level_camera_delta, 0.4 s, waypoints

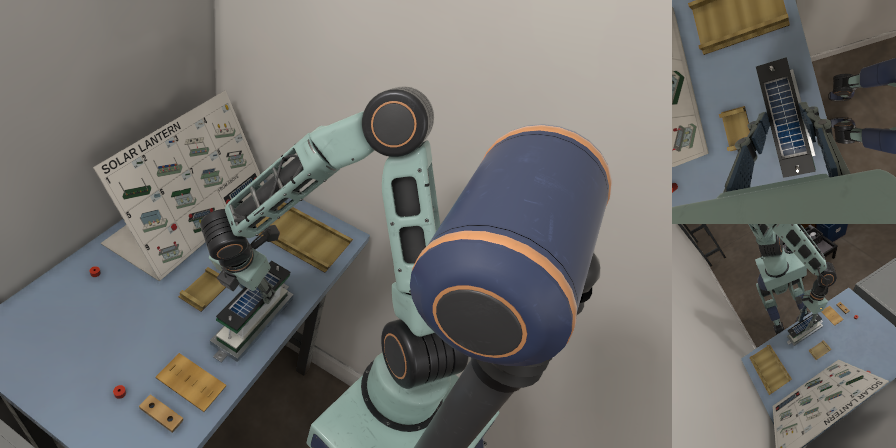R -41 903 691, 19 93 33, 86 1 -52, 54. Base. Camera 1025, 11 70 71, 99 -15 0

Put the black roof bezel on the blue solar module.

R500505500500500500492
